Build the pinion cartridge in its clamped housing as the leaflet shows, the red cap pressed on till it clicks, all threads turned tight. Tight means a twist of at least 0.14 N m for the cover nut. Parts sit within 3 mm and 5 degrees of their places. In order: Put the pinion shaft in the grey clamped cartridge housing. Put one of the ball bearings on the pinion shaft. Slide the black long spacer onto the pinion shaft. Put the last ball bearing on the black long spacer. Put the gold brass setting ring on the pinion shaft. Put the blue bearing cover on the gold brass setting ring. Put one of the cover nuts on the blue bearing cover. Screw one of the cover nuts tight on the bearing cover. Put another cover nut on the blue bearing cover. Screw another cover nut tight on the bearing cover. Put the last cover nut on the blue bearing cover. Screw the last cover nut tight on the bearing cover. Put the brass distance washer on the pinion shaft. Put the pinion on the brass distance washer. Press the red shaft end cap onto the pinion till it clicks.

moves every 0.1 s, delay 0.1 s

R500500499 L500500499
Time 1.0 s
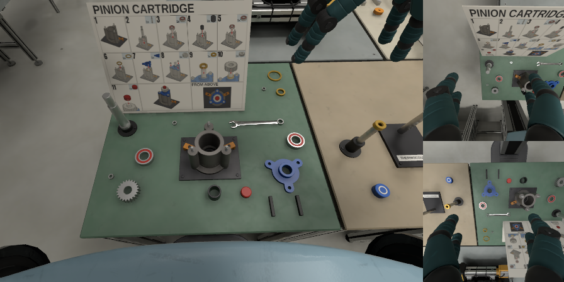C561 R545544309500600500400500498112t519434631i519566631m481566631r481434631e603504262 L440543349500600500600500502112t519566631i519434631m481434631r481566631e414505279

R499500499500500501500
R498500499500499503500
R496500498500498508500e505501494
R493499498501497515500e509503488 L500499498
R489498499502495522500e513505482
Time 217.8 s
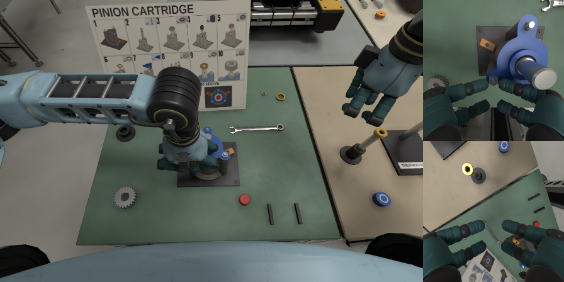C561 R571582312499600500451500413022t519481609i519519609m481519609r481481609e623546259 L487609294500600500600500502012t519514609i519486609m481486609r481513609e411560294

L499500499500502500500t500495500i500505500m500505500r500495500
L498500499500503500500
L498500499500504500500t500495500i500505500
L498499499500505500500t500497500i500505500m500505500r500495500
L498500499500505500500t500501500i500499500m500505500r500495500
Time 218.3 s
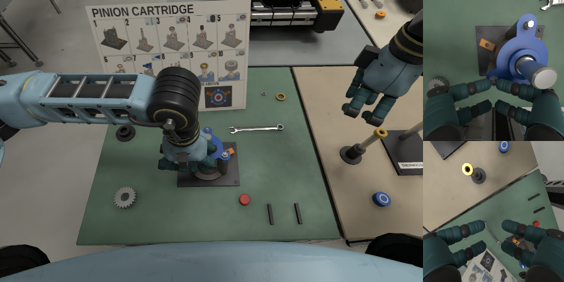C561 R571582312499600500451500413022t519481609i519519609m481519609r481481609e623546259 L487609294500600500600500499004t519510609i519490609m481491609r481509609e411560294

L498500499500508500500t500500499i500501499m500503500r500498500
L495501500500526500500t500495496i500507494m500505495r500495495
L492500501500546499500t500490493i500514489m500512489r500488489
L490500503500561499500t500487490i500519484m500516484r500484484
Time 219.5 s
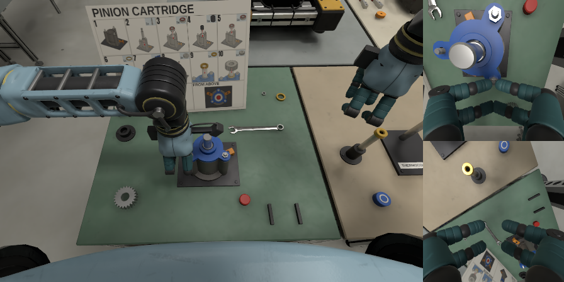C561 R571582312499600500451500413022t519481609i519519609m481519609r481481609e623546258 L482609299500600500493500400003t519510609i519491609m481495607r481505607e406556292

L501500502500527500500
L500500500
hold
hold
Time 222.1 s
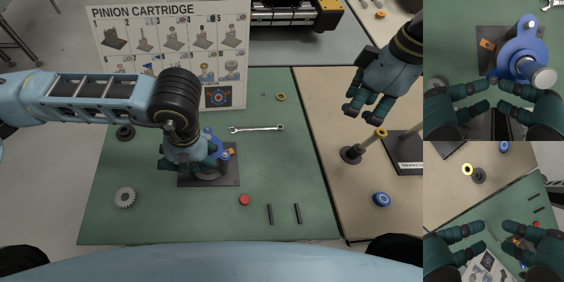C561 R571582312499600500451500413022t519481609i519519609m481519609r481481609e623546258 L487610294500600500600500501008t519512609i519488609m481488609r481512609e411559295

L498500499500505499500t500497500m500505500r500495500
L498500499500505499500t500501500i500499500m500505500r500495500
L498500499500508500500t500498498i500504497m500503498r500497498
L495500500500526500500t500493495i500511492m500508493r500492493
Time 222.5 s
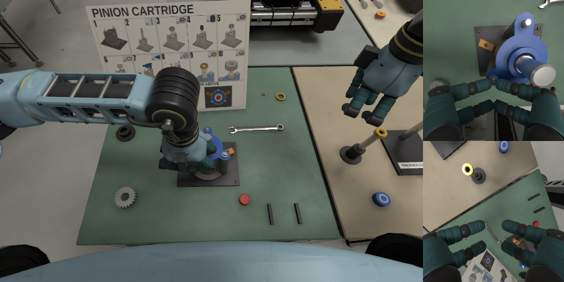C561 R571582312499600500451500413022t519481609i519519609m481519609r481481609e623546259 L487609294500600500600500496004t519510609i519490609m481493609r481507609e410559294

L492500501500546500500t500488491i500517486m500514486r500486486
L490500503500561500500t500487490i500519484m500516485r500485485
L490500505500568500500m500514487
L491500507500570500500i500519483r500486487
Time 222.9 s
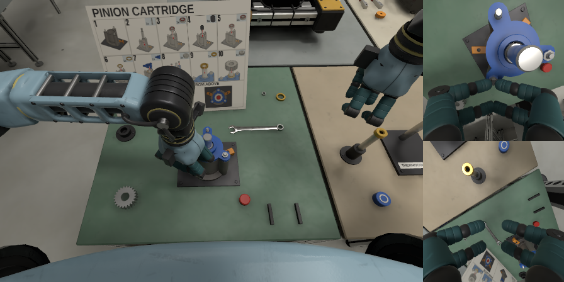C561 R571582312499600500451500413022t519481609i519519609m481519609r481481609e623546259 L485610295500600500590500457003t519509609i519490609m481495607r481505607e408558294

L493500508500570500500
L495500509500570500500
L497500510500570500500
L500500510501571500500
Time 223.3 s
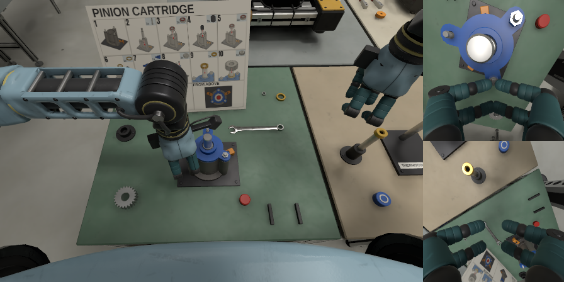C561 R571582312499600500451500413022t519481609i519519609m481519609r481481609e623546258 L482610298500600500522500403003t519509609i519490609m481495607r481505607e406557292

L501500509501567500500
L502500506501548500500
L501500503500527500500
hold
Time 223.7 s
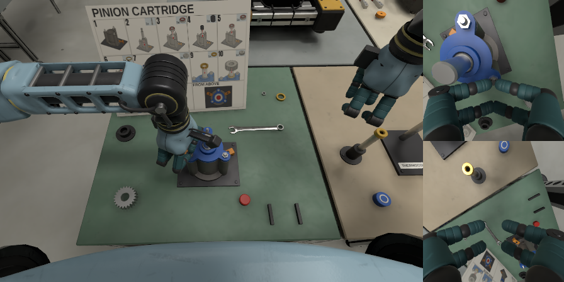C561 R571582312499600500451500413022t519481609i519519609m481519609r481481609e623546258 L483610301500600500456500410003t519509609i519490609m481495607r481505607e406555293

hold
hold
hold
L499500498500497500500t500493495i500511492m500508494r500492494
L499500497500492500500t500499500i500499500m500500499r500501500
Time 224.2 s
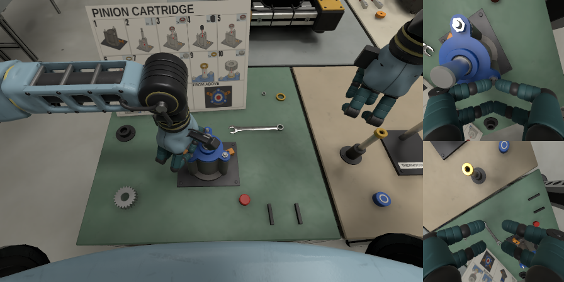C561 R571582312499600500451500413022t519481609i519519609m481519609r481481609e623546258 L483610301500600500452500413003t519509609i519490609m481495607r481505607e407555293

L498500494500473500500t500502500i500498500m500498500r500502500
L498500491500453500500t500505500i500495500m500496500r500504500
L499500489500437500500
L500500488500430500500t500503500
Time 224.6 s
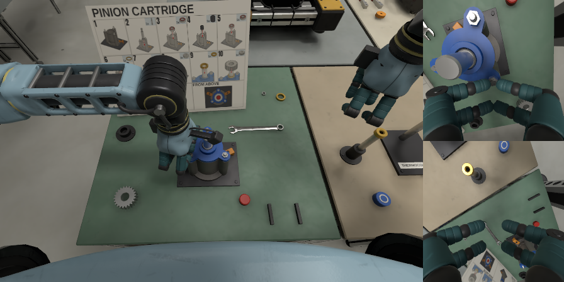C561 R571582312499600500451500413022t519481609i519519609m481519609r481481609e623546258 L482610300500600500474500403006t519511609i519488609m481493607r481508607e406556293

L502500488500428500500i500499500m500496501r500504501e502502501
L504500489500428500500m500496501r500504501
L506500490500428500500m500496501r500504501
L507499491500429500500m500497501
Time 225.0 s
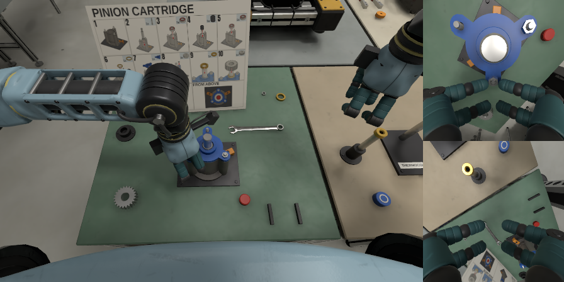C561 R571582312499600500451500413022t519481609i519519609m481519609r481481609e623546259 L483610296500600500560500420012t519514609i519486609m481488608r481512608e407557293

L509499493500428500500
L510499495500432500500r500501501
L507500497500451500500
L504500498500473500500
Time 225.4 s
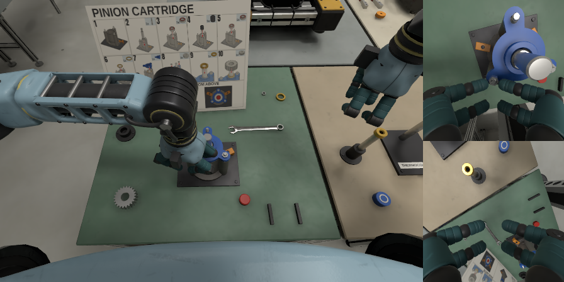C561 R571582312499600500451500413022t519481609i519519609m481519609r481481609e623546259 L486610294500600500599500487012t519514609i519486609m481486609r481514609e410559294

hold
hold
hold
hold
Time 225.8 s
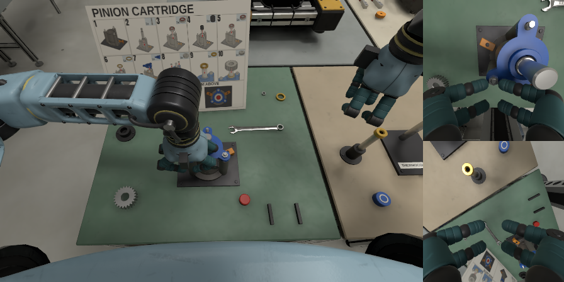C561 R571582312499600500451500413022t519481609i519519609m481519609r481481609e623546259 L487610294500600500600500502012t519514609i519486609m481486609r481514609e411560295

L499500499500502500500t500495500i500505500m500505500r500495500
L498500499500503500500
L498500499500504500500t500495500i500505500r500495500
L498500499500505500500t500499500i500505500m500505500r500495500
L498500499500505500500t500501500i500500499m500505500r500495500
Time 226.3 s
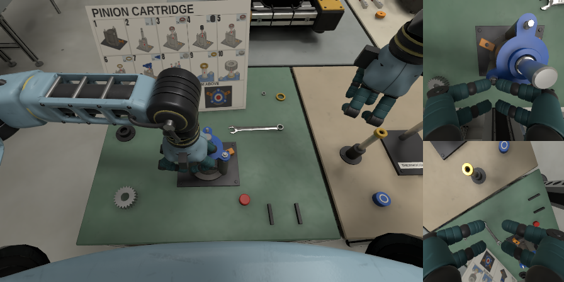C561 R571582312499600500451500413022t519481609i519519609m481519609r481481609e623546259 L487610294500600500600500500004t519510609i519490609m481490609r481510609e411560294

L497500500500508500500r500495500
L495500500500526500500t500495497i500507495m500505496r500494495
L492500501500546500500t500490493i500514490m500511490r500488489
L490500503500561499500t500487489i500518484m500516483r500484483
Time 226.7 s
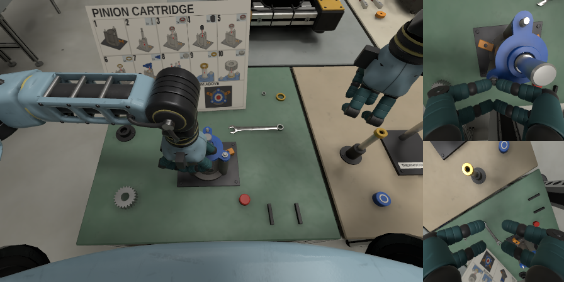C561 R571582312499600500451500413022t519481609i519519609m481519609r481481609e623546259 L486610294500600500599500488004t519510609i519490609m481494609r481506610e410559294

L490500505500568499500m500515485r500485485
L491500507500570500500i500519483
L493500508500570500500m500514488
L495500509500570500500t500487490
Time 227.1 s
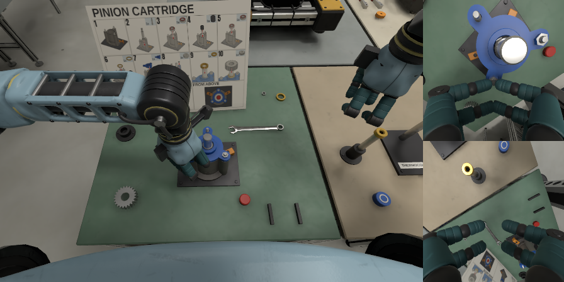C561 R571582312499600500451500413022t519481609i519519609m481519609r481481609e623546259 L483610296500600500566500425003t519510609i519490609m481495607r481505607e407558293

L497500510500570500500
L499500510501571500500
L501500509501567500500
L502500506501548500500
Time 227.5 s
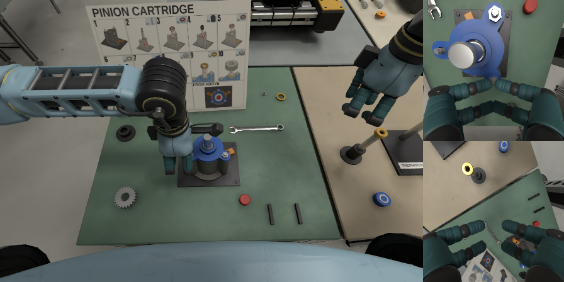C561 R571582312499600500451500413022t519481609i519519609m481519609r481481609e623546258 L482610299500600500493500400003t519509609i519490609m481495607r481505607e406556292

L501500503500527500500
hold
hold
hold
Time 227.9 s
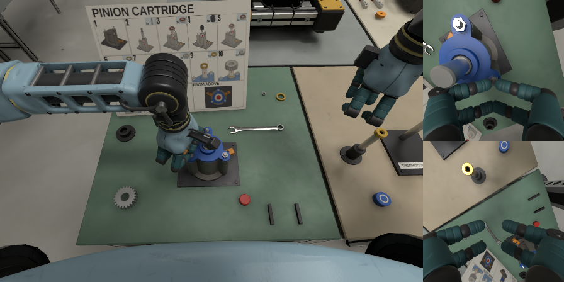C561 R571582312499600500451500413022t519481609i519519609m481519609r481481609e623546258 L483610301500600500452500412003t519509609i519490609m481495607r481505607e407556293

hold
L499500498501497500500t500493495i500511492m500508494r500492494
L499500497501492500500t500500501i500500501m500499500r500499500
L498500494500473500500t500502500i500498500m500498500r500502500
L498500491500453500500t500505500i500495500m500496500r500504500e498500499
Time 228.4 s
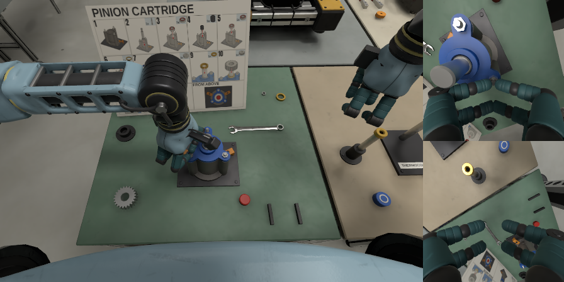C561 R571582312499600500451500413022t519481609i519519609m481519609r481481609e623546258 L483610301500600500454500411003t519509609i519490609m481494607r481505608e406556293

L498501489500437500500t500505500m500497499r500504499
L499500488500430500500t500503500i500496500
L502500488500428500500i500499500m500496501r500505501
L504499489499428500500
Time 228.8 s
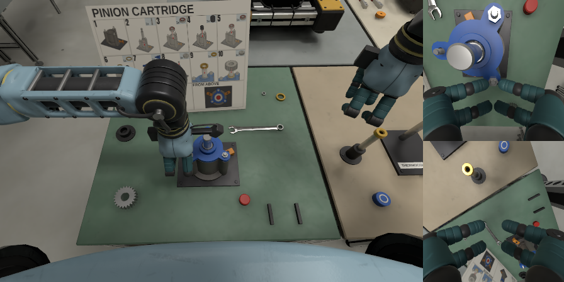C561 R571582312499600500451500413022t519481609i519519609m481519609r481481609e623546259 L482610298500600500513500401012t519514609i519486609m481490607r481509608e406556292

L506500490499428500500m500497502r500504501
L508500491500428500500m500498501
L509500493500428500500
L510499495500432500500
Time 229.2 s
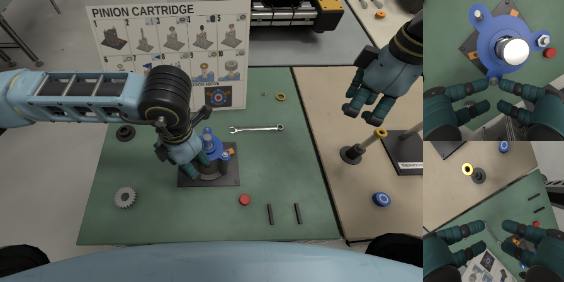C561 R571582312499600500451500413022t519481609i519519609m481519609r481481609e623546259 L484610295500600500575500434012t519514609i519486609m481487608r481513609e408558293

L507500497500451500500
Lm500499500
hold
hold
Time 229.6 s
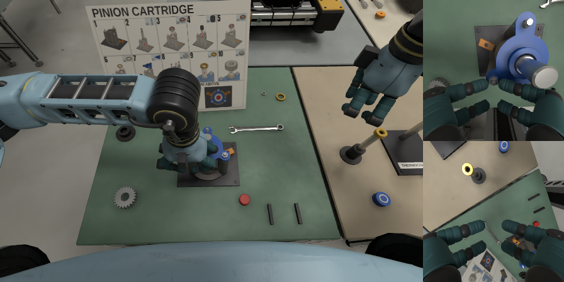C561 R571582312499600500451500413022t519481609i519519609m481519609r481481609e623546258 L487610294500600500600500500012t519514609i519486609m481487609r481514609e411560294

L499499499
hold
Lt500495500i500505500m500505500r500495500
L499500499500502500500
L498500499500504500500t500495500i500505500
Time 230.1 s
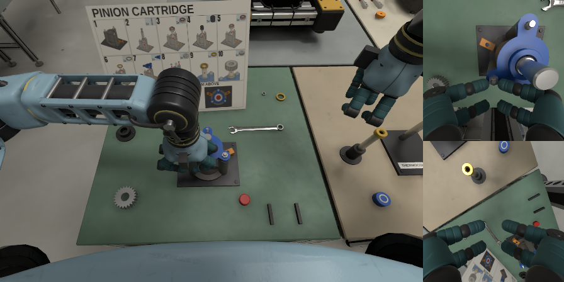C561 R571582312499600500451500413022t519481609i519519609m481519609r481481609e623546259 L487610294500600500600500502011t519513609i519486609m481487609r481513609e411560294

L498500499500505500500t500500499i500505500m500505500r500495500
L498500499500505500500t500501500i500500499m500505501r500495501
L498500499500505500500m500505500r500495500
L497500500500516500500t500497498i500504497m500502497r500498497
